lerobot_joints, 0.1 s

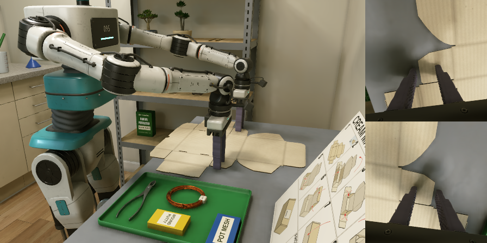R joints 74 22 -88 66 80 -78 53, 559 -129 16, 1 6 -100, -15 -99 -6, 40. L joints 77 20 -90 42 88 -77 13, 615 220 15, -1 -5 -100, -15 -99 5, 40. Torso joints 404. Base. Camera 626 -1027 454, -19 93 -32, 98 20 -1
{"right_j1.pos": 73.8, "right_j2.pos": 21.9, "right_j3.pos": -87.6, "right_j4.pos": 65.9, "right_j5.pos": 80.0, "right_j6.pos": -77.8, "right_j7.pos": 53.0, "right_grip.pos": 31, "left_j1.pos": 76.6, "left_j2.pos": 19.9, "left_j3.pos": -89.9, "left_j4.pos": 42.1, "left_j5.pos": 87.8, "left_j6.pos": -77.2, "left_j7.pos": 13.4, "left_grip.pos": 31, "t1.pos": 404.2, "forward.pos": 0.0, "left.pos": 0.0, "turn_left.pos": 0.0}

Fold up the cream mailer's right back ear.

{"right_j1.pos": 73.7, "right_j2.pos": 20.0, "right_j3.pos": -87.6, "right_j4.pos": 64.1, "right_j5.pos": 79.6, "right_j6.pos": -77.8, "right_j7.pos": 53.4, "right_grip.pos": 31, "left_j1.pos": 76.4, "left_j2.pos": 19.0, "left_j3.pos": -89.9, "left_j4.pos": 42.5, "left_j5.pos": 87.2, "left_j6.pos": -76.9, "left_j7.pos": 14.7, "left_grip.pos": 31, "t1.pos": 404.2, "forward.pos": 0.0, "left.pos": 0.0, "turn_left.pos": 0.0}
